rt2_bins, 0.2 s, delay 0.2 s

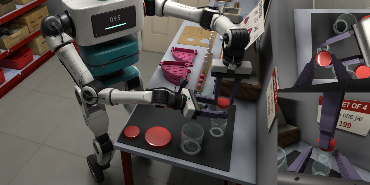R 590 223 134, 43 85 -31, 89 -45 1, 71. L 593 223 184, 0 0 -100, -67 -74 0, 47. Base. Camera 1070 -412 814, -69 38 -62, 51 86 -4

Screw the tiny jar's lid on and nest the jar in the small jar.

0 128 128 128 128 128 127 114 128 128 128 128 128 128 180 128 128 128
